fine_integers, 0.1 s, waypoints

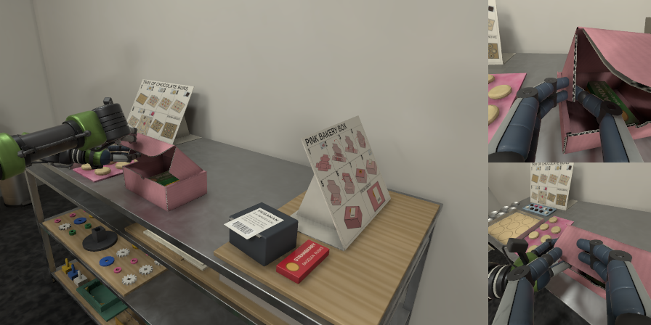R 512 71 201, 65 64 -40, 70 -71 0, 22, tips 0 -20 146, 12 19 147, -12 20 147. L 567 137 115, 98 -3 -18, -4 -100 -2, 0, tips 0 7 144, 12 -8 146, -12 -8 146. Base. Camera 190 -832 463, 62 70 -35, 76 -65 2
51167,7144,20058,-21604,-8866,-14070,2225,0,-1978,14571,1151,1898,14673,-1152,2017,14696,56707,13702,11452,24084,-675,20082,0,0,664,14423,1151,-815,14559,-1151,-770,14609,0,0,0

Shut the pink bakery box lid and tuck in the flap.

51452,7166,19069,-21260,-8687,-14398,2295,0,-2004,14578,1151,1854,14714,-1152,2103,14789,56647,13610,11511,24106,-767,19977,71,0,-1385,13278,1151,992,13684,-1151,1185,13601,-7,46,-4
